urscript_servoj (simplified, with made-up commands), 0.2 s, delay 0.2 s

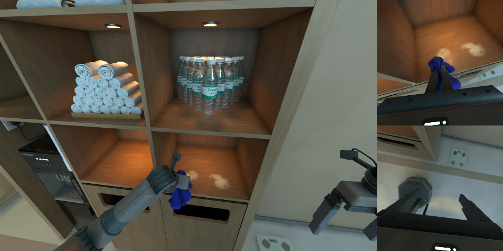R joints -21 114 20 138 -77 72 -125, 383 -385 1073, 0 0 -100, 0 -100 0, 128. L joints 34 20 -42 127 15 -103 42, 611 92 952, 65 -11 -75, -17 -98 0, 9. Torso joints 756. Base. Head 6 29. Camera 145 7 1508, 87 9 -48, 10 -99 0
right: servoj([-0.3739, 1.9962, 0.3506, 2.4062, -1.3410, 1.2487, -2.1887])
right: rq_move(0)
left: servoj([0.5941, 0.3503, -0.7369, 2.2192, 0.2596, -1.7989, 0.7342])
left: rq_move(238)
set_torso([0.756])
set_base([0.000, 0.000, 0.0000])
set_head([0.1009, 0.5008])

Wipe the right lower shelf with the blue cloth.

right: servoj([-0.3715, 1.9955, 0.3509, 2.4065, -1.3387, 1.2500, -2.1894])
left: servoj([0.6864, 0.2557, -0.7600, 1.8631, 0.0829, -1.5716, 0.7825])
left: rq_move(247)
set_base([0.000, 0.000, -0.0001])
